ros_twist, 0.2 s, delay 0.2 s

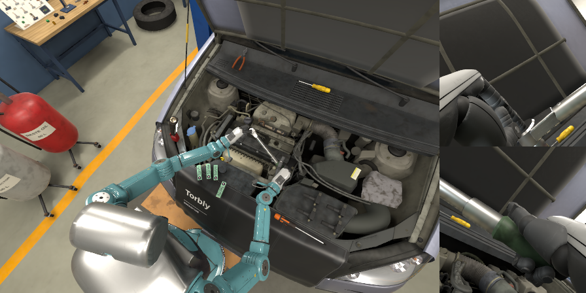R 702 -229 977, 77 3 -63, 61 -28 74, 0, tips 67 97 75, 21 34 72, 5 32 61. L 750 28 1058, 85 -34 -40, -35 18 -92, 0, tips 21 -44 80, 18 -46 124, 6 -43 75. Base. Camera 200 -247 2006, 35 33 -88, 59 -81 -7

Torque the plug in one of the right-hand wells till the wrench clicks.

right_twist: {linear: {x: -0.030, y: 0.016, z: -0.033}, angular: {x: 0.08, y: 0.00, z: -0.13}}
right_gripper: {position: 0.000}
right_thumb: {thumb_x: 0.000, thumb_y: 0.000, thumb_z: 0.000}
right_index: {index_x: 0.000, index_y: 0.000, index_z: 0.000}
right_middle: {middle_x: 0.000, middle_y: 0.000, middle_z: 0.000}
left_twist: {linear: {x: -0.002, y: 0.000, z: 0.000}, angular: {x: 0.00, y: 0.00, z: 0.00}}
left_gripper: {position: 0.000}
left_thumb: {thumb_x: 0.000, thumb_y: 0.000, thumb_z: 0.000}
left_index: {index_x: 0.000, index_y: 0.000, index_z: 0.000}
left_middle: {middle_x: 0.000, middle_y: 0.000, middle_z: 0.000}
cmd_vel: {linear: {x: 0.000, y: 0.000}, angular: {z: 0.00}}
